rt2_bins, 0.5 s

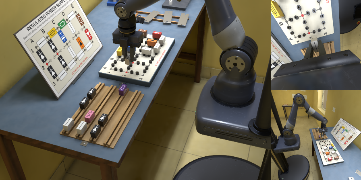R 487 -30 103, 0 0 -100, -100 2 0, 19. Base. Camera 6 1090 909, 30 -72 -62, -94 -35 -4

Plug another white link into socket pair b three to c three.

0 97 44 123 128 128 128 233 128 128 128
